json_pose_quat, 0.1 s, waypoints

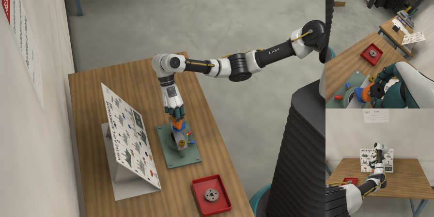R 512 -366 207, 0 1 -100, 17 98 1, 29, tips 15 24 124, 24 68 126, 6 68 126, -10 43 56, -22 42 51. Base. Camera 1062 681 1562, -28 -61 -74, -88 48 -5
{"arm": {"position": [0.512, -0.366, 0.207], "rotation": [0.002, 0.087, 0.996, 0.003], "gripper": 0.029, "thumb": [0.015, 0.024, 0.124], "index": [0.024, 0.068, 0.126], "middle": [0.006, 0.068, 0.126], "ring": [-0.010, 0.043, 0.056], "little": [-0.022, 0.042, 0.051]}, "base": [0.000, 0.000, 0.000]}

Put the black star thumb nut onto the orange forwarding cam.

{"arm": {"position": [0.512, -0.365, 0.208], "rotation": [0.003, 0.089, 0.996, 0.003], "gripper": 0.014, "thumb": [0.018, 0.050, 0.116], "index": [0.022, 0.054, 0.121], "middle": [0.006, 0.055, 0.121], "ring": [-0.010, 0.043, 0.055], "little": [-0.021, 0.041, 0.051]}, "base": [0.000, 0.001, 0.000]}
